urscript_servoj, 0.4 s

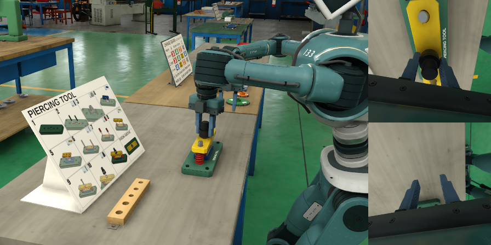R joints 83 65 -87 122 -94 89 -33, 378 -261 116, -1 0 -100, -100 -1 1, 40. L joints 97 14 -104 97 95 -77 -29, 417 -2 106, 0 0 -100, -94 35 0, 37. Torso joints 435. Base. Camera 205 1199 574, 22 -92 -34, -97 -24 3
servoj([1.4535, 1.1304, -1.5269, 2.1234, -1.6415, 1.5509, -0.5842]) # right
rq_move(161) # right
servoj([1.6871, 0.2408, -1.8181, 1.6884, 1.6575, -1.3429, -0.5033]) # left
rq_move(168) # left
set_torso([0.435])
set_base([0.000, 0.000, 0.0000])

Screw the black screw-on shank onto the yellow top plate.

servoj([1.4534, 1.1293, -1.5272, 2.1220, -1.6415, 1.5508, -0.5844]) # right
servoj([1.6633, 0.2430, -1.8018, 1.6826, 1.6375, -1.3619, -1.3762]) # left
rq_move(254) # left
set_base([0.000, 0.000, -0.0002])
